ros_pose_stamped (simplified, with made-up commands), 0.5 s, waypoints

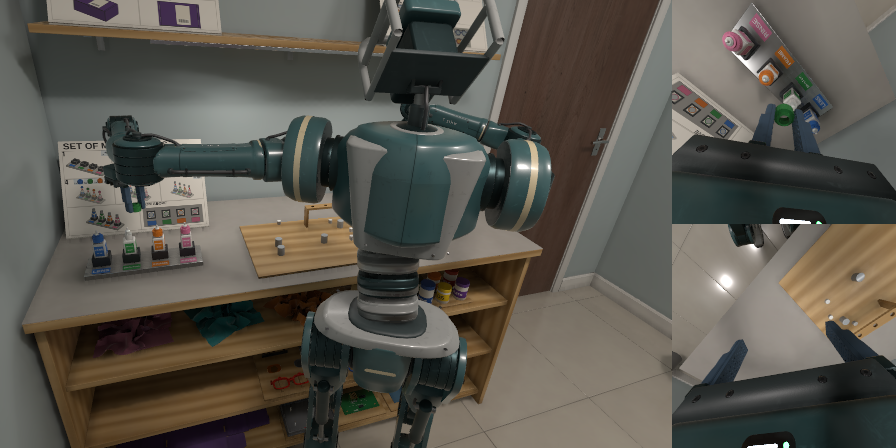R 416 3 256, 0 0 -100, 0 100 0, 110. L 138 698 178, 0 -1 -100, -91 41 -1, 25. Base. Camera -767 36 663, 89 11 -44, 17 -98 8
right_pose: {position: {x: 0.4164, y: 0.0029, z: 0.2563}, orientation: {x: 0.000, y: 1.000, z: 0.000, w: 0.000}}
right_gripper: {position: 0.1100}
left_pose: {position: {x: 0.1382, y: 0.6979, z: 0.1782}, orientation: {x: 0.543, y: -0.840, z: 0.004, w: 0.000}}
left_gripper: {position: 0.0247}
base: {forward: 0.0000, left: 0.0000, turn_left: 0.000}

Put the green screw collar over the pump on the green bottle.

right_pose: {position: {x: 0.4165, y: 0.0030, z: 0.2561}, orientation: {x: 0.000, y: 1.000, z: 0.000, w: 0.000}}
left_pose: {position: {x: 0.1246, y: 0.7235, z: 0.1410}, orientation: {x: 0.708, y: -0.706, z: 0.002, w: -0.001}}
left_gripper: {position: 0.0000}
base: {forward: 0.0001, left: 0.0001, turn_left: 0.000}
